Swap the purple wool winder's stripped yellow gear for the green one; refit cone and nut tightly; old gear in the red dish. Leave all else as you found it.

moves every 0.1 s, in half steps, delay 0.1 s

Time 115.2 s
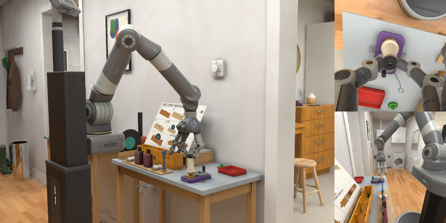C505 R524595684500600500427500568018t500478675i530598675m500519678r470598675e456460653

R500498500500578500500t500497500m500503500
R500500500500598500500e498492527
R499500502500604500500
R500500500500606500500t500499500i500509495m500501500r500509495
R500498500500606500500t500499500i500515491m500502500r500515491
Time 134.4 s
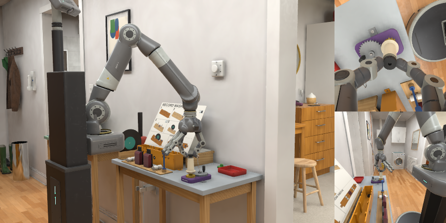C505 R524594684500600500404500471019t500477675i530622659m500519678r470622659e455454688

R500498500502398501500i500492506m500484494r500492506
R502498501500398500500i500492506r500493505
R502498501500398500500i500492505r500497502
R502498501500398500500t500510497i500492505
R502498501501398498500i500492505
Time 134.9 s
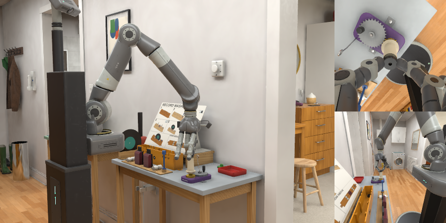C505 R524594683499600500472500404018t500478675i530610668m500519678r470607671e455455682

R502498501502400499500i500492505e499500475
R502498501500398500500i500492504
R502500501500398500500
R501500502500400500500
R501498502500400500500i500497501
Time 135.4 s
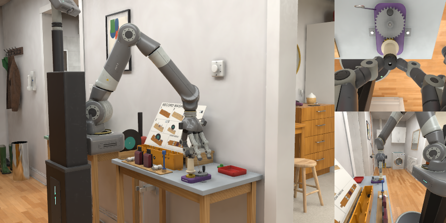C505 R524594683500600500565500424018t500478676i530598675m500519678r470605672e455455677

R501498502500398500500e499504475
R499500502500398500500
R499498502502398501500
R499498504499398502500
R499500504500396500500
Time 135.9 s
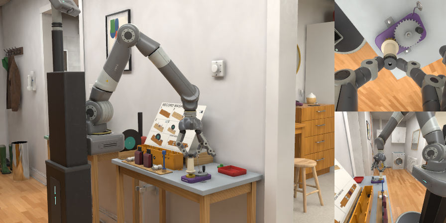C505 R524594683500600500599500513018t500478676i530595676m500519678r470605672e455455671

R499500504500394500500
R499498502500394500500e503506470
R498498501499394502500
R498500501499394502500
R498500501500394500500
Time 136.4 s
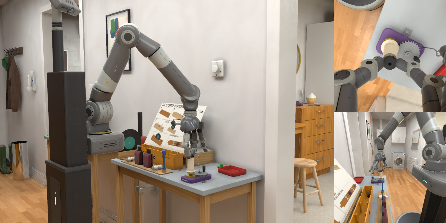C505 R524594684500600500540500592018t500478676i530595676m500519678r470605672e455457664

R498498501500394500500e499510466
R498500501500392500500
R498500499500394500500
R498498499500408500500
R498498499500448500500
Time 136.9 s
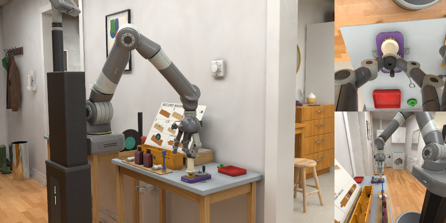C505 R524594684500600500441500581018t500477676i530595676m500519678r470605672e455459655

hold
hold
R500500500500506500500t500510497m500486495
R500500500500512500500t500504499m500494498r500501499
R498498499500530500500t500499500m500501500r500501500
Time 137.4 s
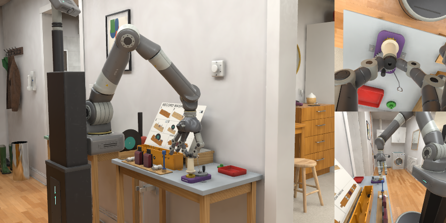C505 R524594684500600500425500566018t500477676i530595676m500519678r470605672e456460654

R498498499500550500500t500498500m500502500
R500500500500576500500t500497500m500503500r500502499
R500500500500598500500t500497500m500503500
R499498502500606500500i500502499m500503500r500501500e499492525
R500498500500606500500i500512494r500508495
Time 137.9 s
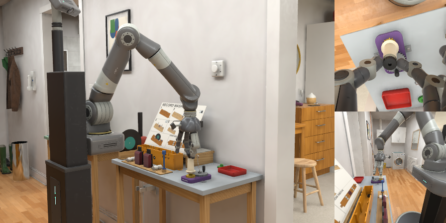C505 R524594684500600500475500597025t500474676i530595676m500522678r470606672e455458659

R501498498500606500500i500520489r500509494
R502498501500606500500i500520488r500514489
R499498502500606500500i500516489
R500500500502606501500i500511491r500508493
R501500498500606500500r500507494
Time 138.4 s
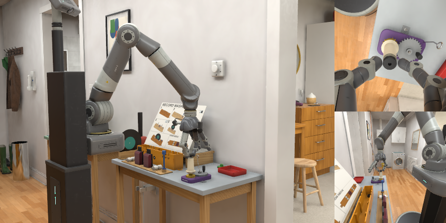C505 R524593684500600500571500571028t500473676i530617663m500524678r470617663e455456667

R501498498500606500500i500504496
R499498502500604500500e497496516
R498500499500602500500
R501500498500602500500
R500498500500602500500
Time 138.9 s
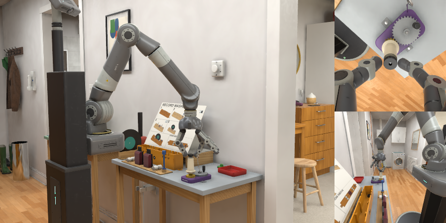C505 R524593683500600500597500476028t500473676i530624657m500524678r470624657e455455673

R499498502500600500500
R498500499500600500500
R500500500500600500500
R499500502500600500500
R500498500500602500500e499500512
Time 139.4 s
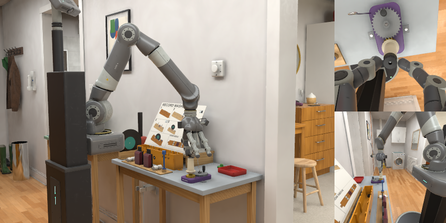C505 R524593683500600501533501406028t500473676i530624657m500524678r470624657e454454679

R500498500498602499500
R500500500498600499500
R499500502500600500500
R500500500500602500500
R500498500500602500500
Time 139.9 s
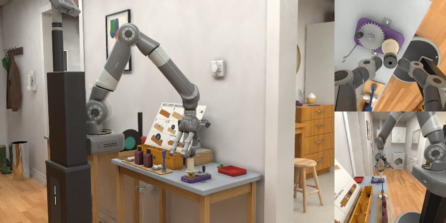C505 R524593684500600500439500421028t500473676i530624657m500525678r470624657e454454684

R499498502500600500500e499500512
R499500502500600500500
R499500498500588500500
R500500500500548500500
R500500500500512500500
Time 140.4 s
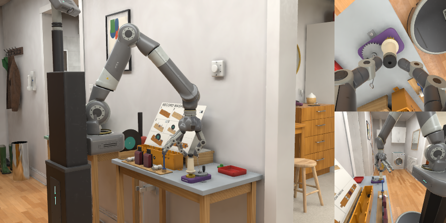C505 R524593684500600500400500504028t500473676i530624657m500525678r470624657e454454689

hold
hold
Rt500506500m500494500
R499500502500498500500
R500500500500496500500t500506500
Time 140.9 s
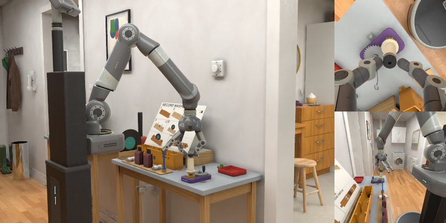C505 R524593684500600500400500509024t500475676i530624657m500522678r470624657e454454689

R500500500499492502500t500500499
R500500500499472502500t500504498i500499501m500495498r500499501
R500500500500448500500t500507497i500494505m500490496r500493506
R500500500501426498500i500493506
R500500500500408500500i500492506r500492506
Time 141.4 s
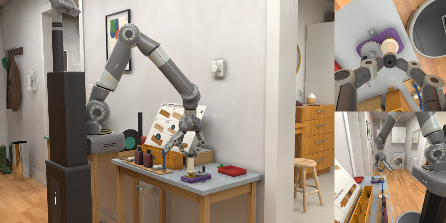C505 R524593684500600500402500479020t500477676i530622659m500520678r470621660e454454688

R501498498500400500500i500492506r500492506
R501498498500398500500i500492506r500492506e499498477
R500498500500398500500i500492505r500492505
R502500501500400500500i500492505r500492505
R502500501500398500500i500492505r500492505
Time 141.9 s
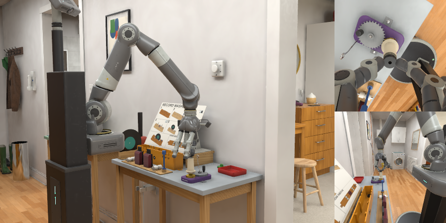C505 R524593684500600500462499407020t500477676i530609668m500520678r470609669e454454683

R502498501500398500500i500492505r500492505
R502500501502400501500i500492505r500492504
R502500501502400501500i500492504r500495502e501502475
R502498501500398500500
R499500502500398500500i500496502m500490497r500496502
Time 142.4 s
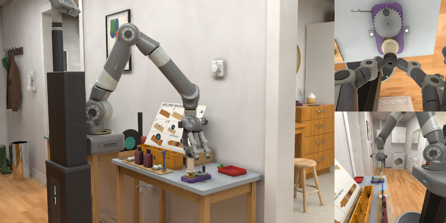C505 R524593683500600500557500418019t500477676i530598675m500520678r470598675e454454678

R499500502500400500500
R500500500502400501500
R499500502502398501500
R499500502500398500500e501504475
R499500502500398500500
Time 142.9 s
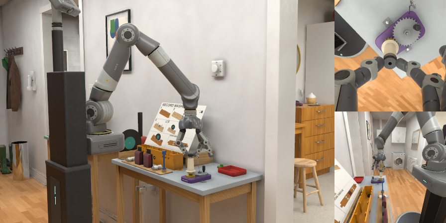C505 R524593684500600500600500503019t500477676i530595676m500520678r470595677e454455673

R500500500500398500500
R499500502500398500500
R499500502499398502500
R500500500499406502500e502506473
R500498500500444500500
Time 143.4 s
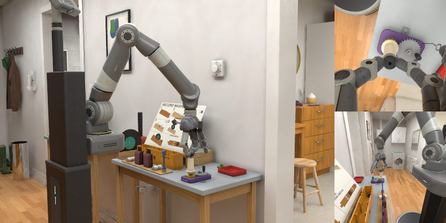C505 R524593684500600500552500585019t500477676i530595676m500519678r470594677e454456667

hold
R499496502
R500494500
R500496500500500500500
hold
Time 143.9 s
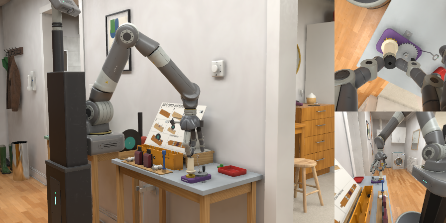C505 R524592684500600500539500592019t500477676i530595676m500520678r470594677e454456665

hold
R500492500
R500486500
R500484500
R501484498500502500500
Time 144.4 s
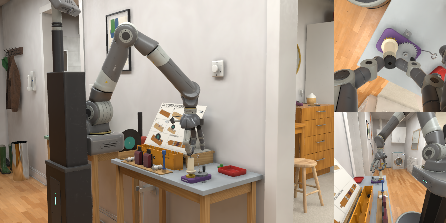C505 R524590684500600500538500592019t500477676i530595676m500520678r470594677e453456665

R507484490500510500500
R514486481500520500500
R523496471500528500500
R529508465500532500500
R527520464500534500500
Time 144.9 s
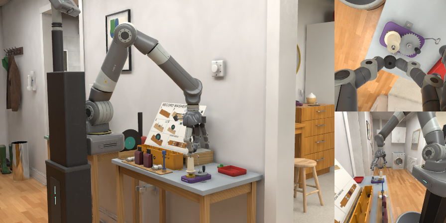C505 R528587679500600500554500584019t500477676i530595676m500520678r470594677e452455665

R527526466500534500500
R523530471500534500500
R522534475500536500500
R517540478498536499500
R514542481499534498500
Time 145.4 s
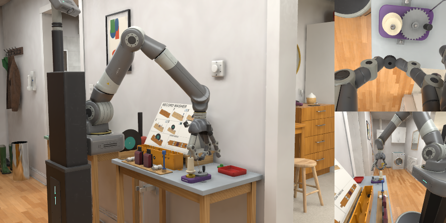C505 R535596670499600500579501561019t500477676i530595676m500520678r470594677e461460662

R511544484501534498500e529520488
R510546486500534500500e530522490
R507548490500534500500e532522497
R506548493499534498500e530520503
R504548495499534498500
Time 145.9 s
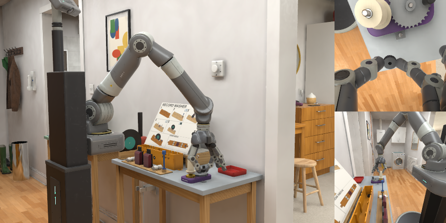C505 R538609667499600500595501531019t500477676i530595676m500520678r470594677e470467660

R501548496500532500500
R501542498500526500500
R500534500501518498500
R499526502499508498500
R500520500
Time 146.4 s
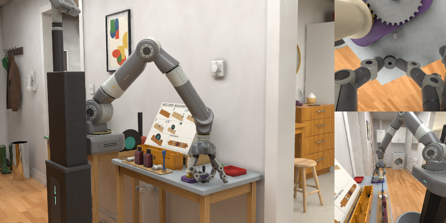C505 R538620666500600500600500507019t500477676i530595676m500520678r470594677e478473661

R499512502500500500500
hold
hold
R500498500t500503499m500495498
Rt500499500m500499500
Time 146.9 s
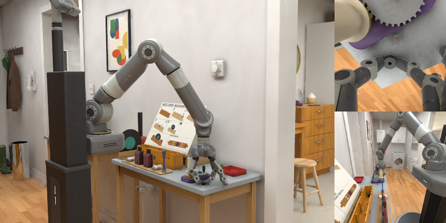C505 R538622666500600500600500507019t500477676i530595676m500520678r470594677e479474661

R500496500t500498500m500501500
R500494500t500497500m500503500
R500484500500502500500t500496500m500504500
R500472500500506500500t500492500i500508496m500509500r500509496
R498454501500516500500i500517491m500509500r500517491
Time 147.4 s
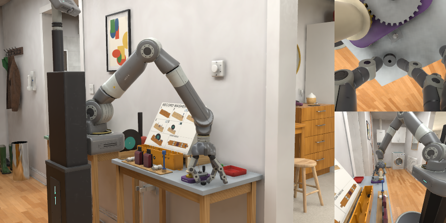C505 R538620666500600500600500506026t500473676i530595676m500523678r470595677e478473661

R497438503500528500500i500518489r500517490
R494432507500532500500t500497500i500515490r500514490
R493434510500532500500i500511492r500512491
R489436516499532502500i500511491r500512491
R484438520501532502500r500509493
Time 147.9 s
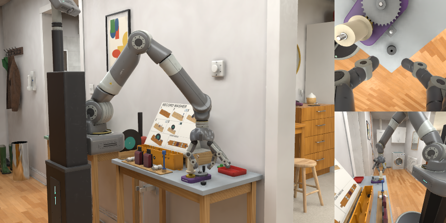C505 R537602668501600500598499479041t500467676i530618662m500531678r470617663e468464666

R478442527502534501500i500505496
R474448532500534500500r500502498
R469458541499532502500
R464474546499532502500
R464500544499532502500e479490515
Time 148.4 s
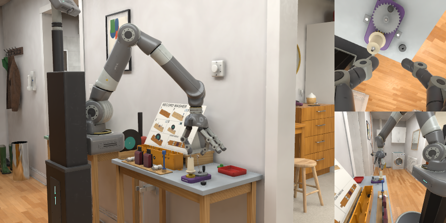C505 R530588677500600500586499448041t500467676i530625657m500531678r470624657e456455675

R470526537502528501500
R485544523502516501500
R496550507
R500540500500500500500
R498526499
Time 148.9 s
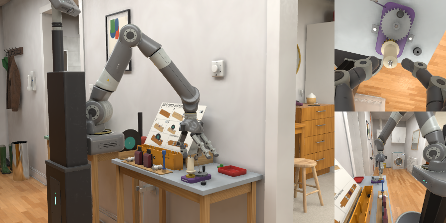C505 R524597684500600500576500435041t500467676i530625657m500531678r470625657e457455677

R498512499
hold
hold
hold
Rt500504500m500495500
Rt500505500m500494500
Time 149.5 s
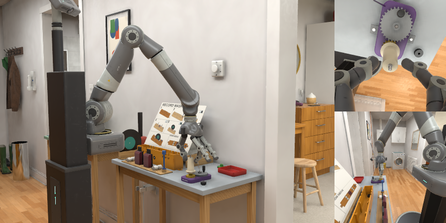C505 R524600683500600500576500435041t500467676i530625657m500531678r470625657e459457677

Rt500505500
Rt500505500m500494500
Rt500505500m500494500
Rt500505500m500494500
Rt500501500m500498499
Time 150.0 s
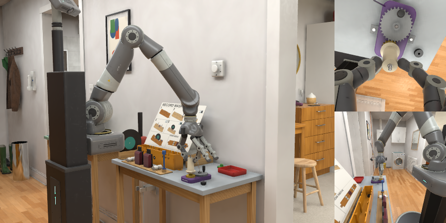C505 R524600683500600500576500435027t500473676i530625657m500523679r470625657e459457677

Rt500503499i500498502m500494498r500498502
Rt500506498i500494505m500489496r500493506
Rt500508497i500493506m500487495
R500498500i500492506m500488496r500492506
R500492500t500508498i500492506m500487496r500492506
R502482501i500492506r500492506
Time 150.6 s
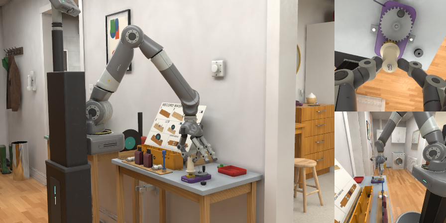C505 R524599683500600500576500435024t500474676i530617664m500522678r470617664e459457677

R500470500t500508498i500492505r500492505
R500460500i500492505r500492505
R500454500i500492505r500492505
R500452500i500492505r500492505
R500452500i500492504r500492504
